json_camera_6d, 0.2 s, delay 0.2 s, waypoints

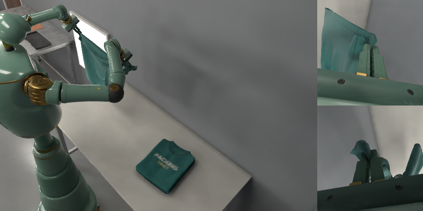R -171 -226 1505, 34 39 85, -65 76 -8, 4. L -563 -520 1797, 34 39 86, 65 -76 9, 3. Base. Camera 1496, 5 -73 -68
{"right": {"position": [-0.171, -0.226, 1.505], "rotation": [0.680, 0.525, -0.512, -0.648, 0.757, -0.083], "gripper": 0.004}, "left": {"position": [-0.563, -0.520, 1.797], "rotation": [-0.685, -0.524, 0.506, 0.646, -0.758, 0.089], "gripper": 0.003}, "base": [0.000, 0.000, 0.000]}

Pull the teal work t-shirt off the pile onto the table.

{"right": {"position": [-0.170, -0.225, 1.504], "rotation": [0.683, 0.522, -0.511, -0.645, 0.759, -0.088], "gripper": 0.002}, "left": {"position": [-0.561, -0.520, 1.797], "rotation": [-0.683, -0.531, 0.502, 0.649, -0.756, 0.085], "gripper": 0.001}, "base": [0.000, 0.000, 0.000]}
